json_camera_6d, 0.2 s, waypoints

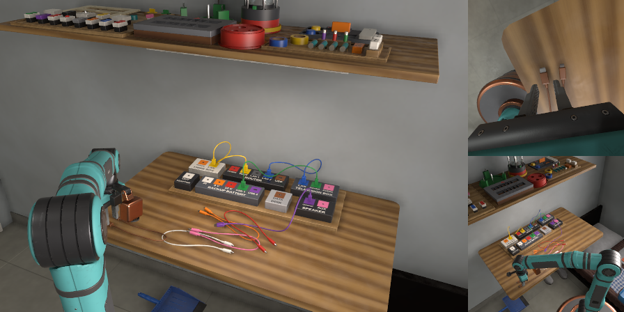R -415 209 1345, -7 85 51, 53 -41 75, 30. Base. Camera 864, 1 -88 -48
{"arm": {"position": [-0.415, 0.209, 1.345], "rotation": [-0.847, -0.325, 0.420, 0.526, -0.405, 0.748], "gripper": 0.030}, "base": [0.000, 0.000, 0.000]}

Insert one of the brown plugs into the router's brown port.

{"arm": {"position": [-0.418, 0.224, 1.356], "rotation": [-0.847, -0.344, 0.405, 0.523, -0.405, 0.750], "gripper": 0.030}, "base": [0.000, 0.000, 0.000]}
